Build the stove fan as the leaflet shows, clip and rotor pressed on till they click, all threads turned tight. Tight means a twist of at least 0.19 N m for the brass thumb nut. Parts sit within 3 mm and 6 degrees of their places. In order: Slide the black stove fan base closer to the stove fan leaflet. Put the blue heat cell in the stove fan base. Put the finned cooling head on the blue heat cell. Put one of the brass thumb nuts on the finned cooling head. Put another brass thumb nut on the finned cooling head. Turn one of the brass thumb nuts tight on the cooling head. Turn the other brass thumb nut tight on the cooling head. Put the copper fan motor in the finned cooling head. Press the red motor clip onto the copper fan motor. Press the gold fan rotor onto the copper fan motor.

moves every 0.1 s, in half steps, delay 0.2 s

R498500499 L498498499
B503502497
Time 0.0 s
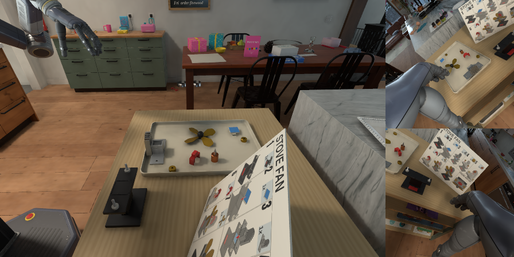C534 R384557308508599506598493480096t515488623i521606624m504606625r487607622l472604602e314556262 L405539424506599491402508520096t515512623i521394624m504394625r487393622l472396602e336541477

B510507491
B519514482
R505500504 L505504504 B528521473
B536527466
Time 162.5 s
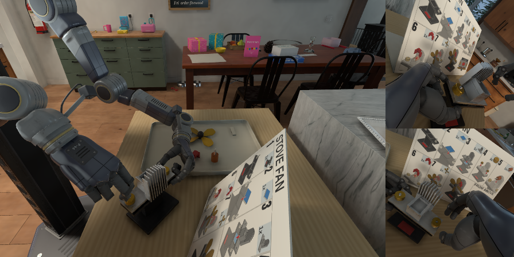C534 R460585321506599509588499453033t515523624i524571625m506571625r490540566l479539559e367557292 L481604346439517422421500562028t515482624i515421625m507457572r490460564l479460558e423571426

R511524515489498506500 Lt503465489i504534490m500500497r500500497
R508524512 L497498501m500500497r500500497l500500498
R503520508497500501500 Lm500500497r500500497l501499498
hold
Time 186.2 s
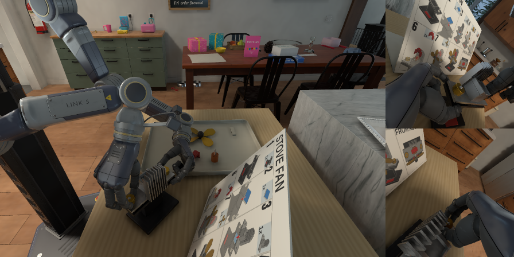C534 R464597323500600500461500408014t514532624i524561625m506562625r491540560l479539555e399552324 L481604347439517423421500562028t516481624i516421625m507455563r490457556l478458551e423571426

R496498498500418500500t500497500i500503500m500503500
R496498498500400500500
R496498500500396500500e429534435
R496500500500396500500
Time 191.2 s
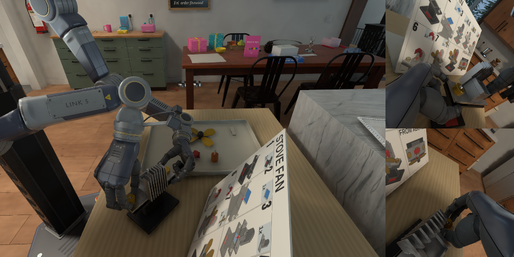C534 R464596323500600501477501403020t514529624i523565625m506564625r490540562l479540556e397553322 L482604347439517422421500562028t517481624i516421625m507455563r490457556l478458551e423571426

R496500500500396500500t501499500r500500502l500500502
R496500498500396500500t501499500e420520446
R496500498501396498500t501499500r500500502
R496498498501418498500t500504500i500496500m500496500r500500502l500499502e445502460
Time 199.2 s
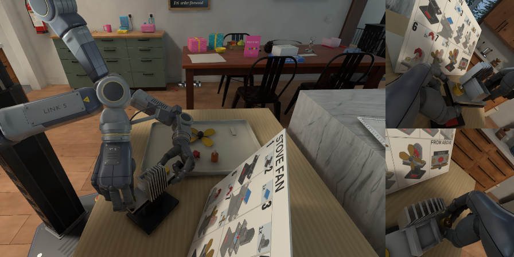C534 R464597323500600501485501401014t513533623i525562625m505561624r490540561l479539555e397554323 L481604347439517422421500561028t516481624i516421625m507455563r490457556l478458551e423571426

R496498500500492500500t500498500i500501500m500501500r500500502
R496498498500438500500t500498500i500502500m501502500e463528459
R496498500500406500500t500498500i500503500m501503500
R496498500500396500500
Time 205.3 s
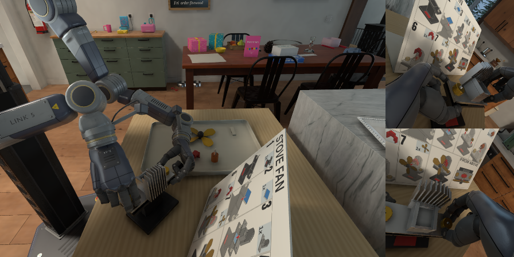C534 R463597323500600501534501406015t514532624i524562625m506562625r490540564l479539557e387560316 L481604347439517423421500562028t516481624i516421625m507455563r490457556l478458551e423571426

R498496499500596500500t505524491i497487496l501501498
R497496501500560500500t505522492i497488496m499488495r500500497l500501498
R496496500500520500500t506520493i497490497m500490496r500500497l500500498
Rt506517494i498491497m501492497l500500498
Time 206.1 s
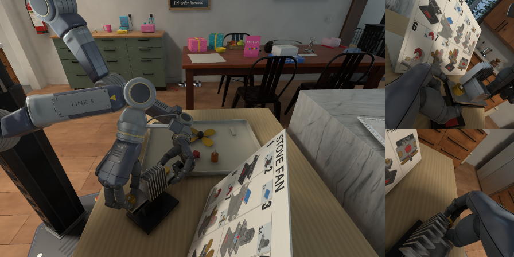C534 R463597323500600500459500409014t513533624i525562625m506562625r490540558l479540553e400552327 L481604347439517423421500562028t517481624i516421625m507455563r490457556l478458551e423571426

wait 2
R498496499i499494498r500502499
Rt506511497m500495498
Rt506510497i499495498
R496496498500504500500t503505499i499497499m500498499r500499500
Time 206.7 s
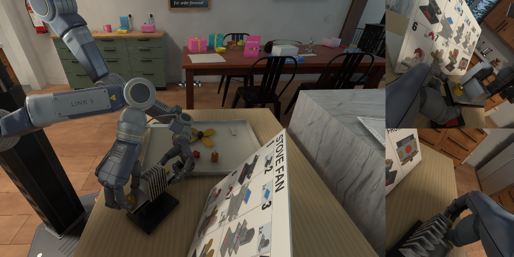C534 R464597323500600500459500409015t513532624i524562625m506562625r490543556l478542551e400552327 L481604347439517422421500562028t517481624i516421625m507455563r490457556l478458551e423571426

R496496498500508500500t499500500i499500500m500499500
R498496499501482498500t500499500i500501500m500502500
R497496501501436498500t500498500i500503500m500503500e463528459
R494498500500406500500t500497500i500504500m500504500
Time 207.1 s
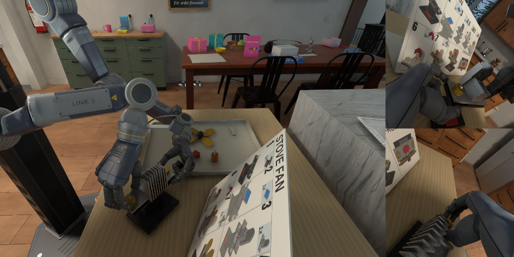C534 R464596323500600500463500407018t513530624i524563625m506563626r490542556l478542551e399553326 L481604347439517422421500562028t517481624i516421625m507455563r490457556l478458551e423571426

R494500500500398500500
R494500500500396500500t500498500
R496500500500396500500r500500501l500500501e421528444
R495500502498418499500t502505500i500494500m500494500r500498510l501497509
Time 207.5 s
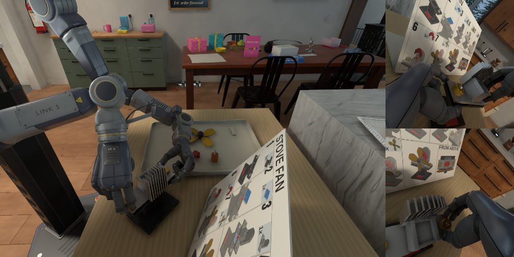C534 R463596322500600501537501407025t513527625i524567626m506567626r490542556l478542551e384562314 L481604347439517422421500561028t517481624i516421625m507455563r490457556l478458551e423571426

R497498501498458499500
R499498502500510500500t502502500i499499500m500499500
R500498500502562501500t501510497i499496498m500496497r500501501l500500501
R499500502500594500500t502519494i498493497m499492496r500500497l500500497
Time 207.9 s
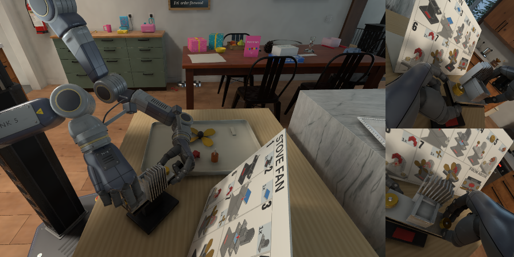C534 R463596323500600500564500424019t514529625i524563626m506563626r490540566l479539560e377564309 L481604347439517422421500562028t516481624i516421625m507455563r490457556l478458551e423571426

R499498502500604500500t503524492i499489497m499490496l501500497e582464553
R500496500500606500500t506527489i498487496m499489495r500500497
R501496498500606500500m500489495r500500497l501501497
R497496501500580500500t510524491m500488495
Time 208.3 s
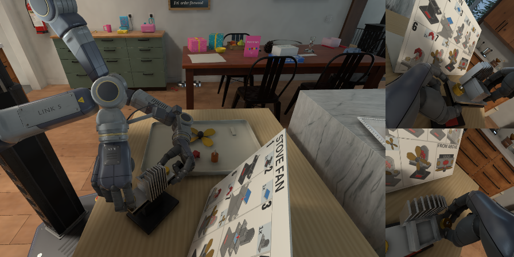C534 R464596323500600501494501400013t510533623i524561625m506562624r490540563l479539557e393557321 L481604347439517422421500562028t517481624i516421625m507455563r490457556l478458551e423571426

R495496502500538500500t512521493i498491497m500489496r500500497
Rt513518494i498492497m499491496r500501497l500500498
Rt513515495i498494498m499492497l500500498
Rt513512497i498495499m499494498r500501498l500500498
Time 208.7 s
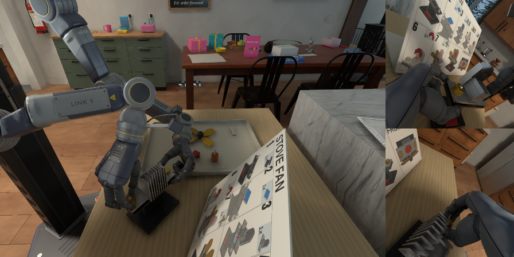C534 R464596323500600500459500409013t508534623i524561625m507563625r490540560l479540554e400552327 L482604347439517422421500562028t517481624i516421625m507455563r490457556l478458551e423571426

Rt506506499i499497499m500497499l500500499
Rt498500500i500499500m501501501r500499501l500500501
Rt498499499i500500499m501503500 Lt503466489
Rt499498499i500501499m501504500
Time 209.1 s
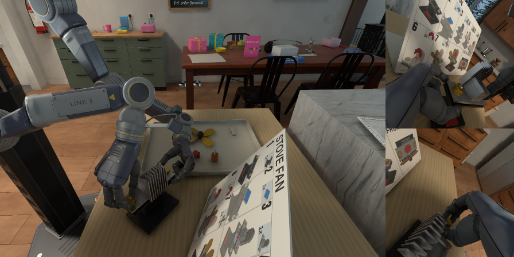C534 R463596323500600500459500409014t509533624i524563625m506562625r491541558l479540552e400552327 L481604347439517422421500562028t517481624i516421625m507455563r490457556l478458551e423571426

Rt500497500i500503500m500505500
Rt502493500i500505500m500506500r500500502l500500502
Rt505494501m500503500r500500503l500500503
Rt506496501i499502500r500500503l500500503
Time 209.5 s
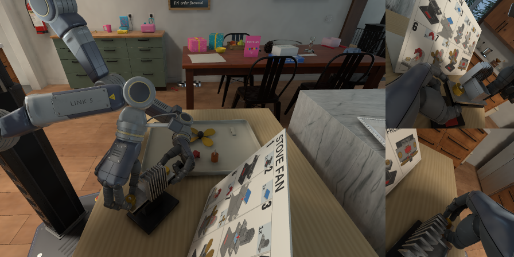C534 R464596323500600501459501409023t508529623i525566625m506568625r491540559l479540554e400552327 L481604347439517422421500561028t516481624i516421625m507455563r490457556l478458551e423571426

R498500499500480500500t507496501i499501500l500500503
R500500500500444500500t506496501r500500502
R497500501500420500500t505496501r500500502l500500502e451534452
R495500502498414499500t503496501
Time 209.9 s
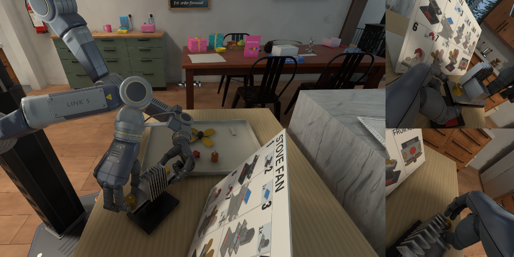C534 R464596323500600501477501403027t515526624i524568625m506569625r491540563l478540558e396555324 L482604347439517422421500562028t516481624i516421625m507455563r490457556l478458551e423571426

R494500500498414499500t500499500r500500502
R494500500500414500500t498501500l501500501
R496498500500414500500r499500502e435520454
R496498498500414500500
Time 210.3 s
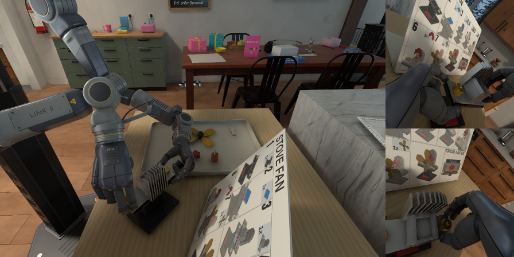C534 R463596323500600500535500406030t517523624i524568625m507569625r491540565l478540559e386561315 L481604347439517422421500562028t516481624i516421625m507455563r490457556l478458551e423571426

R496500498500434500500
R498498499500468500500
R497498501
hold
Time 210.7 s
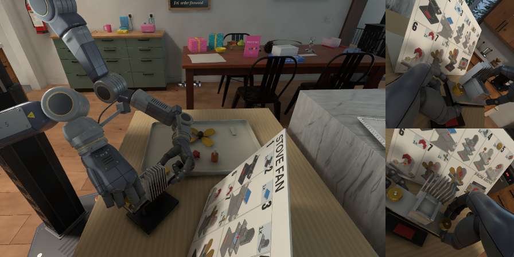C534 R463596323500600500579500438029t515525624i524568625m507569625r490540566l479539560e373565307 L481604347439517422421500562028t516481624i516421625m507455563r490457556l478458551e423571426

hold
hold
R498500499
R497502501
hold
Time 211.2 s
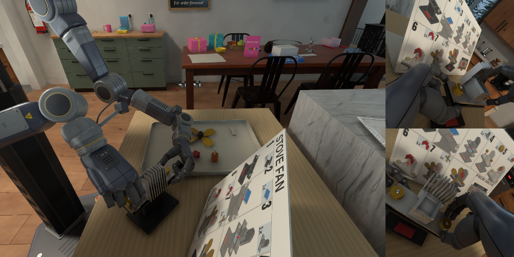C534 R463596323500600500579501439029t515525624i524568625m507569625r490540566l479539560e372565307 L481604347439517422421500562028t516481624i516421625m507455563r490457556l478458551e423571426

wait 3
Rt500504500i500497501m500497501
Rt500505500m500496501
Rt500505500i500496500m500495500
Rt500505500i500493500m500494500
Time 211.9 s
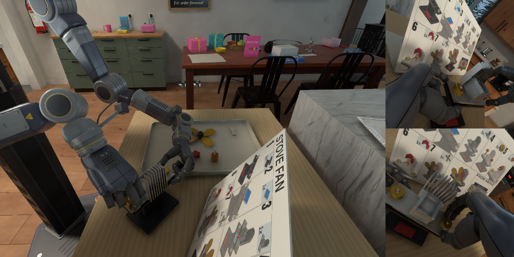C534 R463596323500600500579501439028t515525624i524568625m507568625r490540566l479539560e372565307 L481604347439517422421500562028t516481624i516421625m507455563r490457556l478458551e423571426

Rt499504500m500494500
Rt499500500i500498500m500499500
Rt501516495i499493497m499493496r500501499l500500499
Rt503531487i498486494m499487493r500500497l500500497
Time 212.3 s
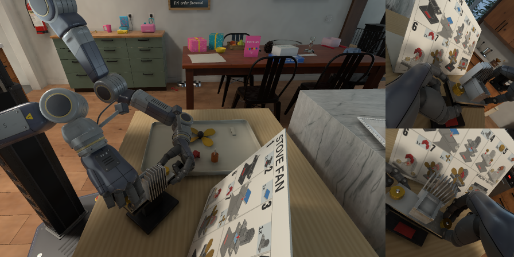C534 R463596323500600500579500439018t515530625i524563626m507562626r490540566l479539560e372565307 L481604347439517423421500562028t516481624i516421625m507455563r490457556l478458551e423571426

Rt505540479i497480491m499481490
Rt505538480r500500497
R498498499500506500500t505538480i496480492m499480490r500500497l501501498
R497498501500526500500l501501498
R499498502500548500500r500500497l501501498
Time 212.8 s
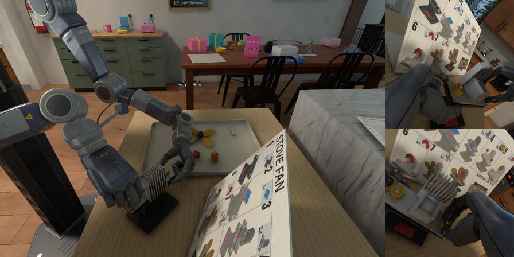C534 R463597323500600500579500439013t516533624i526561625m507562625r490540563l479540557e372565307 L481604347439517423421500562028t516481624i516421625m507455563r490457556l478458551e423571426

R500498504501560498500t505538480r500501497l500500498e549486522
R499498502501562498500
R497498501500556500500t511538480m495478488r500501497l500500498
R498498499502552501500t514535482i494484493m495479489l500501498
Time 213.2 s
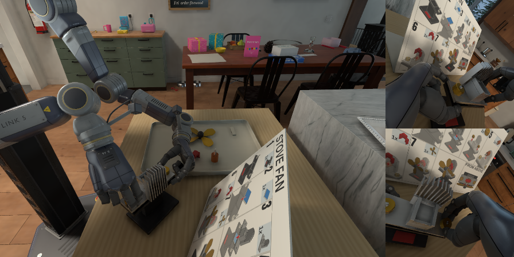C534 R463597323500600500556500417013t511533624i527560625m510563626r490540560l479541554e379564311 L481604347439517422421500562028t516481624i516421625m507455563r490457556l478458551e423571426

R498498499502542501500t516529487i494488495m495482491r500501498l500501498
R496498498500532500500t519533484i495487494m495480490
R496498500500518500500t520537481i496485493m494478488r500501499
Rt521539479i496483492r500502499
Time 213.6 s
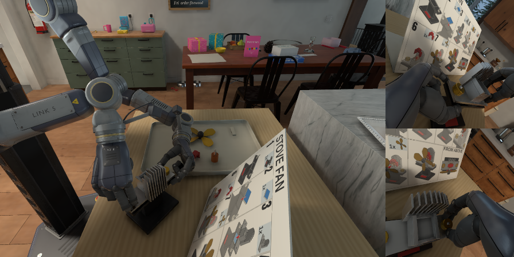C534 R463597323500600500521500402012t506534623i525558625m511563625r490541557l478541552e387561317 L481604347439517423421500562028t516481624i516421625m507455563r490457556l478458551e423571426

R498498499500502500500m499479489
Rt520539479i495481492m500480490
Rt516530486i497484494m499485493 Lt503474493i501527494
Rt504511497i500493498m496494498 Lt501491498i500509499
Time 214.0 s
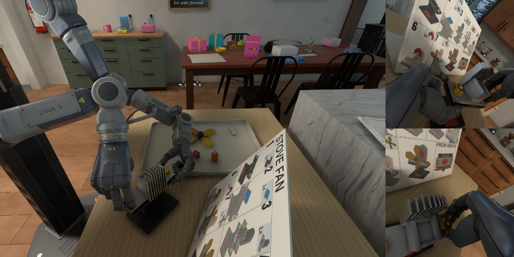C534 R463597323500600500513500401012t509534623i523561625m508561625r490543556l478542551e389560318 L481604347439517423421500562028t516481624i516421625m507455563r490457556l478458551e423571426

R501498503t497500500i501499500m497501500 Lt500501500i501499500
Rt496497500i501499499m499506501 Lt501502500i502498500
Rt497496499i500500499m499508501 Lt501503500i501497500
Rt499496499i500501499m499506500 Lt501504500i501497500
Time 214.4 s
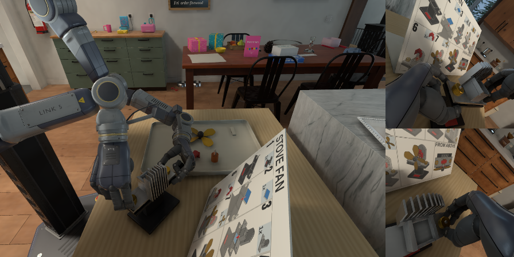C534 R463597323500600500512500401012t511533623i524564626m506557624r490543556l478542551e389560318 L482604347439517422421500561030t515482624i515419625m507455563r490457556l478458551e423571426

Rt503491501i500507500m500508501r500500503l500499501 Lt500512500i500491500m500501505r500502504l500502504
Rt505492502i499509500r500498506l501498505 Lt499510500i499493500m500502507r500501504l500501503
Rt505495501i499506500r500496505l500499504 Lt499506500i499498500m500501508r500502507l501502505
Rt504498500i500501500r500498505l500499503 Li499502500m500500506l501501503
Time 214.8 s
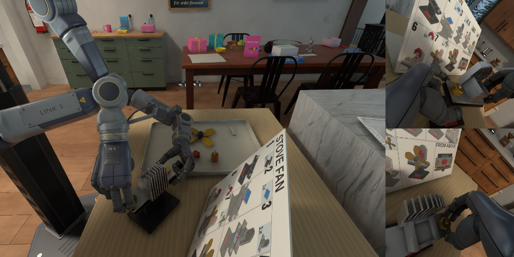C534 R463597323500600500513500401024t509528623i524567625m505567625r490543556l478541551e389560318 L481604347439517422421500562038t516488624i516414625m507455564r490458557l478459551e423571426

Ri500498500r500501503l500500502 Lm500500504r500500503l500500502
Rt501500500r500501503 Lm500500503r500500502l500500502
Rr500500502l501500502 Lr500500502
Lr500500502
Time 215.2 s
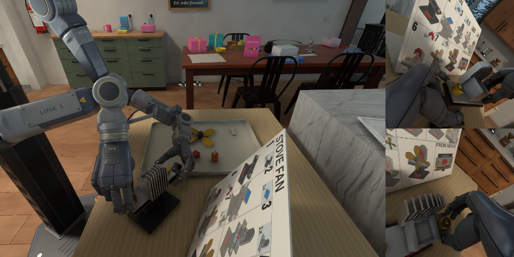C534 R463597323500600500513500401033t515523624i524571625m506570625r490541563l478540556e389560318 L481604347439517422421500562045t515494624i515412625m507457573r490459563l478460556e423571426

Rr500499502l500500502 Lr500500502l500500502
R498494499 L501498503
R498476499 L512494518
R494456500503498499500 L524488538l501500501
R479450504511496494500l501499501e489500480 L531476558
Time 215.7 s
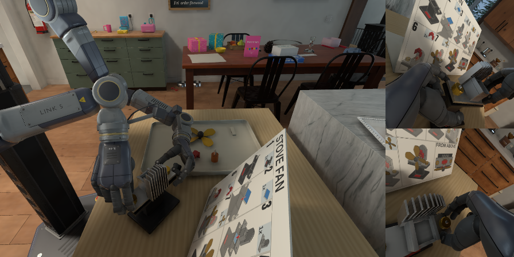C534 R463596323500600500513500401033t515523624i523571625m506570625r490540566l478540559e389560318 L482604347439517422421500562045t515494624i515412625m507457574r490459566l478461559e423571426

R465456507520492489500 L533462572t500496500i500504500
R456476508524490484500 L534446576503498497500t500488500i500512500
R454494507526488483500 L537438573509498495500t500488500i500512500e514494536
R457504506529488482500 L551442562517496490500t500490500i500506500e528484531
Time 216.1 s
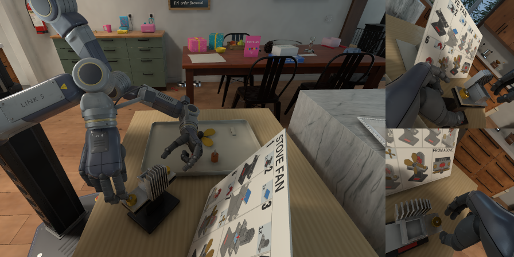C534 R459586324506599511518510402033t515523624i523571625m506570625r490540566l479539560e382563314 L490598361440518422421500561042t515492624i515415625m507457574r490459566l479461560e427570431

R460506503529488482500 L567450547526492485500t500493499i500507499m500500499r500500499l500500499e541474521
R463506500526488483500 L570462535529492482500t500501500i500503500m499500500l500501500e543470515
R466506499526488483500 L563476530529490482500t500499500i500503500e540472514
R468508498528488483500 L553490530529490482500t501487497i502514497m500500498r500500498l500500499
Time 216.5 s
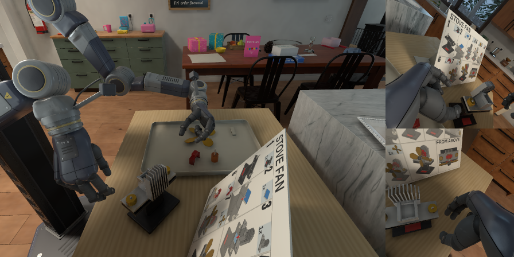C534 R451586326516594530527525407033t515523624i523571625m506570625r490540566l479539560e369570315 L501587373445532423419498558025t515481624i515425625m507456574r490459566l479461560e432567436

R471508497529488482500 L546502531530490480500t500499500i500499500m500500501r500500501l500499500
R476508495527490481500 L533518531529490482500i499496501r500500501
R480510492526490483500 L523534533529490482500l500500501
R483512489526488483500 L512552533529490482500
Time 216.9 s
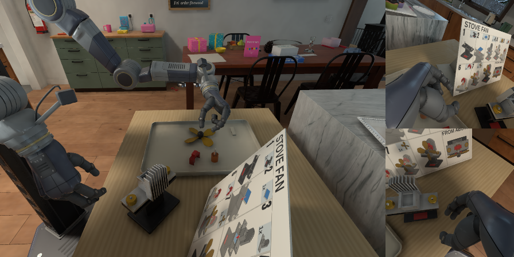C534 R444588327526580554542541419033t515523624i523571625m506570625r490540566l479539560e350577325 L515587381458559431414498550016t515475623i516432624m506457573r490460566l478461559e438562440

R486512486527488481500 L508564529529492482500
R490512483529488482500 L508570518526492485500
R492514482528488483500 L510570506518494488500
R498514480526488483500 L511558494509498493500
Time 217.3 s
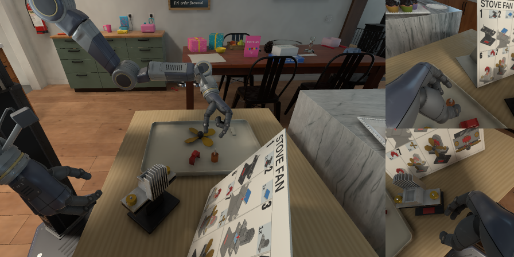C534 R441589325530565570553549431033t515523624i523571625m506570625r490540566l479539560e345578332 L519598388470575442411499545023t515480624i515427626m506457575r490460566l478461560e435564441

R501514477527488481500 L513540490
R503514477525490482500 L507518492
R501512481521492487500 L499504497500498500500
R501508487517494490500
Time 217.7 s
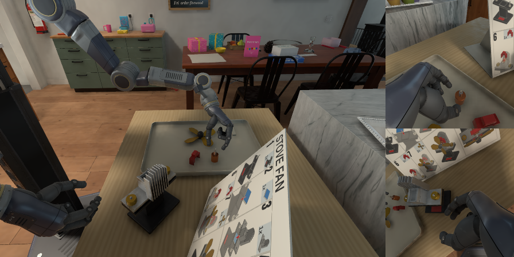C534 R441592320530541586568554450033t515523624i523571625m506570625r490540566l479539560e345578331 L522612388475582448409500543023t515480624i515426626m506457575r490460566l478461560e436564439

R499504491512494492500
R499502493506498496500
R499500497 L498498499
R499500502500500500500
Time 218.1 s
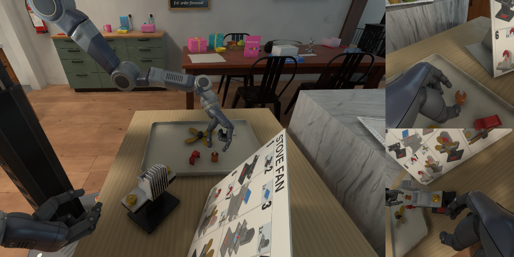C534 R442593318528530591574554460033t515523624i523571625m506570625r490540566l479539560e346578329 L522612388476582448409500542023t515480624i515426626m506457575r490460566l478461560e435564439

hold
R497498501
hold
L498498499
hold
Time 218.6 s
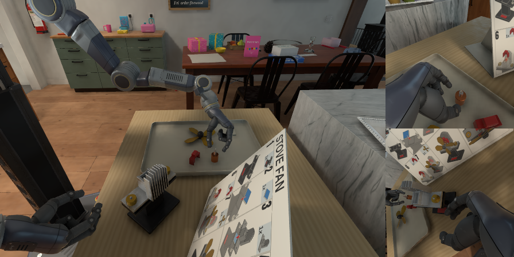C534 R442594318528529591574554460033t515523624i523571625m506570625r490540566l479539560e346578328 L522612387476582448409500542023t515480624i515426626m506457575r490460566l478461560e435564439

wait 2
Rt505502501i501504501m501501500
Rt529515498i502523500m501512503r500500506l500500501
Rt548535485i503546492m500542501r498507531l499501514
Rt546553468i502556480m499560492r493547553l492521539
Rt520560457i501547474m498561479r490592533l482564536
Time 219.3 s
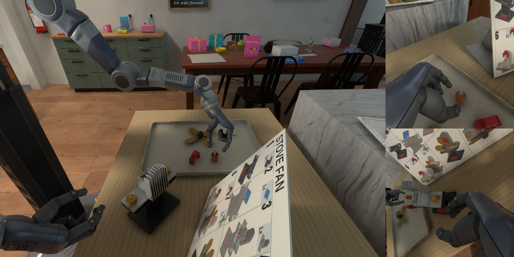C534 R442594318528529591574554460036t533530624i525585626m507578628r491539571l479539561e346578328 L522612387476582448409500542023t515480624i515426626m506457575r490460566l478461560e435564439

Rt494550461i500526481r491592501l481577512
Rt485529478i500510490r500554482l488561486
Rt490512491i500503496m499510490r502517488l497526484
Rt494503499i500503496r502509491l500509492
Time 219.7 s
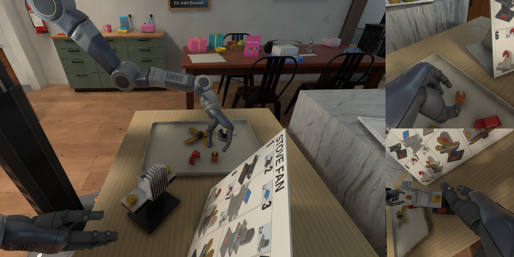C534 R442594318528529591574554460030t565598577i527641601m505646610r480632610l461607598e346578328 L522612387476582448409500542023t515480624i515426626m506457575r490460566l478461560e435564439

Rt497501501i500502497l500503497 L497502497
Rt498500501 L495512491
Rl500501499 L493520486
L491522485
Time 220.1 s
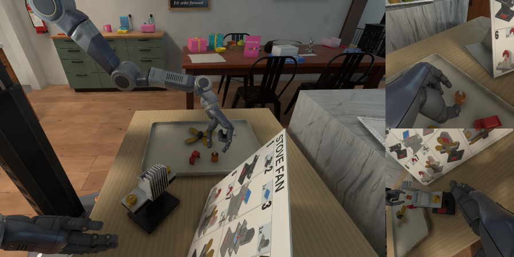C534 R442593318528529591574554460029t556604574i527643597m504653602r482644598l460623586e346578328 L522612387476582448409500542023t515480624i515426626m506457575r490460566l478461560e435564439

L492520488t500495500i500506499
Rl500499500 L493516491
L493508495t500495500i500506500
L496502498t500496500i500504500
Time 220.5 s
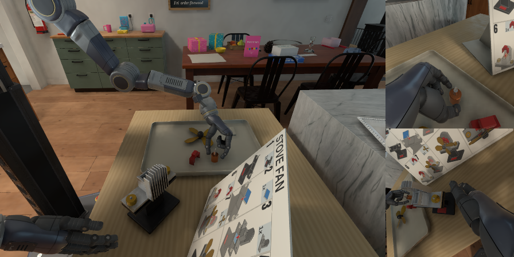C534 R442594318528529591574554460029t555604574i527643597m504654602r482645597l460623585e346578328 L521618384476582448409500542018t515477624i515430625m506457575r490460566l478461560e435565437

Lt500497500i500504500
Lt500497500i500505500
Lt500496500
Lt500498499i500502499
Lt500492498i501507498m500500498r500500498l501500498
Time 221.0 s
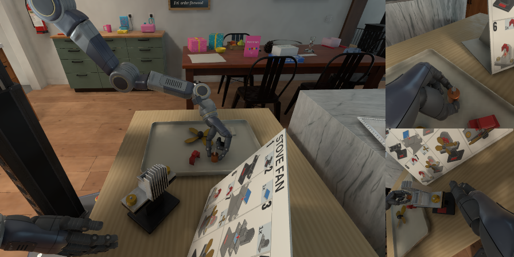C534 R442594318528529591574554460029t555604574i527643597m504654602r482645597l460623585e346578328 L521618383476582448409500542012t515473624i515435626m506457575r490460566l478461560e435565437

Lt501486496i502513496m500500497r500500497
L497496501t501485496i502514496m500500497l501499497
L497490501t502485496i502515495m500500497r500500497
L497484501m500500497r500500497l501500498
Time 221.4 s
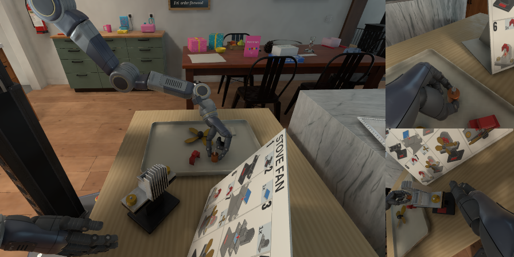C534 R442594318528529591574554460029t555604574i527643597m504654602r482645597l460623585e346578328 L521618383476582448409500542011t515472624i515436625m506456572r490460564l479461558e435565437

L498476499m500500497r500500497l500500498
L498470499m500500497r500500497l500500498
L497464501
L497464501i502514496m500500497r500499497l500499498
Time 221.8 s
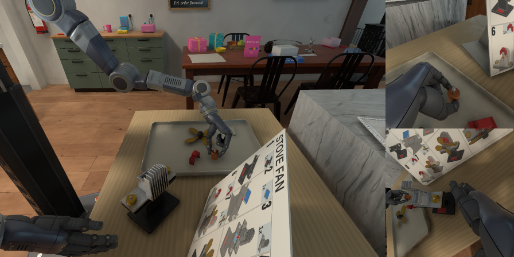C534 R442594318528529591574554460029t555604574i527643597m504654602r482645597l460623585e346578328 L521614383476582448409500542010t515472624i515437625m506456568r490460560l479460555e434565437

L496468498
L498476499m500500497r500499498l500499498
hold
Lm500499498r500499498l500499498
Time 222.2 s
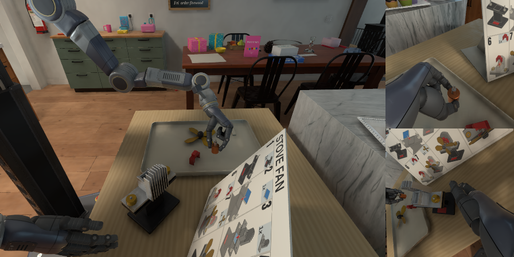C534 R442594318528529591574554460030t555604574i527643597m504654602r482645597l460623585e346578328 L520608383476582448409500542010t515472624i515436625m506456566r490459558l478459553e434565438

L497498501
hold
L494492498502502496500
L491480490504506491500
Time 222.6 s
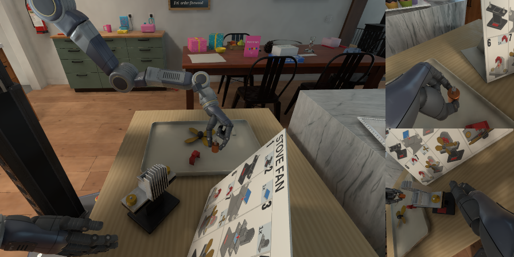C534 R442594318528529591574554460030t555604574i527643597m504654602r482645597l460623585e346578328 L520607383476582448409500542011t515472624i515436625m506455563r490458556l478458551e434565438

L487466484505512483500e493506508
L482454480507514477500
L481448477507516473500
L478446474508518471500
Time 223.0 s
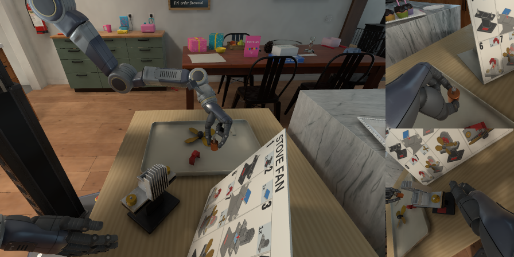C534 R442594318528529591574555460030t555604574i527643597m504654602r482645597l460623585e346578328 L519600380483587453413509549011t515472624i515436625m506455563r490458556l478458551e431567439

L477448471509520471500
L478448474509520471500
L477450476508518471500
L476454475508518471500
